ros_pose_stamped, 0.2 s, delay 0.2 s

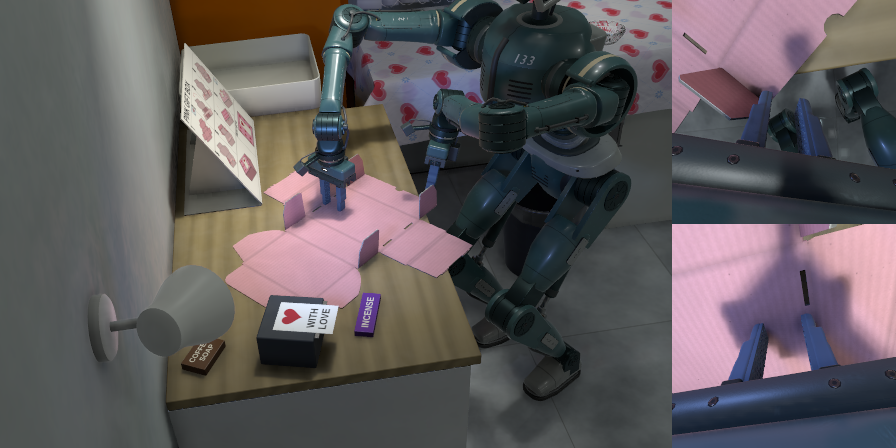R 524 -121 15, 2 0 -100, 32 -95 0, 36. L 314 -10 45, 23 0 -97, -70 -70 -16, 25. Base. Camera 1228 1227 1102, -37 -71 -60, -86 51 -7
right_pose: {position: {x: 0.5241, y: -0.1207, z: 0.0147}, orientation: {x: 0.987, y: 0.163, z: 0.008, w: 0.000}}
right_gripper: {position: 0.0359}
left_pose: {position: {x: 0.3145, y: -0.0105, z: 0.0447}, orientation: {x: -0.914, y: 0.388, z: -0.109, w: 0.044}}
left_gripper: {position: 0.0254}
base: {forward: 0.0000, left: 0.0000, turn_left: 0.000}

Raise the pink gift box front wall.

right_pose: {position: {x: 0.5210, y: -0.1233, z: -0.0072}, orientation: {x: 0.986, y: 0.164, z: 0.002, w: 0.003}}
right_gripper: {position: 0.0360}
left_pose: {position: {x: 0.3336, y: -0.0034, z: 0.0302}, orientation: {x: -0.798, y: 0.576, z: -0.108, w: 0.138}}
left_gripper: {position: 0.0499}
base: {forward: 0.0000, left: 0.0001, turn_left: 0.000}
